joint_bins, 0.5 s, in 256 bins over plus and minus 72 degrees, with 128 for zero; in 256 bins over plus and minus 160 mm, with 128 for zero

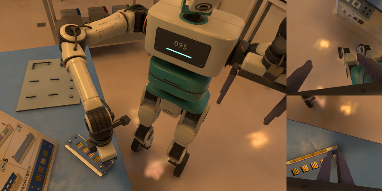R joints 95 16 -107 76 -81 76 92, 519 -68 45, -1 0 -100, 54 84 0, 15. L joints -1 124 39 127 -41 94 -128, 263 264 315, 0 0 -100, 0 -100 0, 128. Torso joints 390. Base. Camera 737 162 745, -61 -30 -74, -51 86 7

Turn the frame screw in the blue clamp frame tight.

125 129 133 128 124 131 25 0 128 128 128 128 128 128 128 255 128 128 128 128
